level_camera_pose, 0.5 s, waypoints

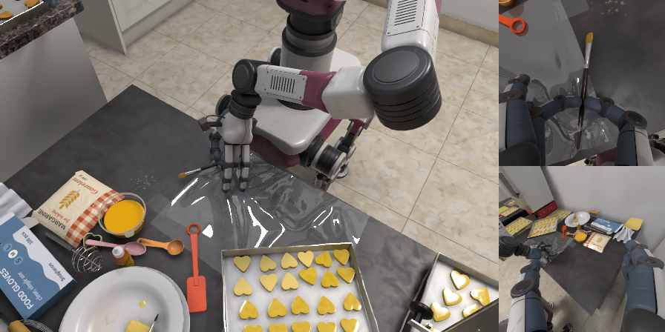R -355 434 776, 14 45 -88, -99 12 -9, 126, tips 0 -75 145, 23 74 147, 0 74 147, -23 74 147. L -72 742 545, -36 88 -32, -47 12 87, 2, tips 0 12 129, 23 -83 143, 0 -8 131, -23 -85 142. Camera 755, 0 81 59, 100 0 0
R411608444514545412401512491126t500500500i500500500m500500500r500500500 L482685386464588468453512587002t500500500i500500500m500500500r500500500

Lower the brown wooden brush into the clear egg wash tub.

L480685385464588468453512587000t500498499i500496498m500504498r500497498
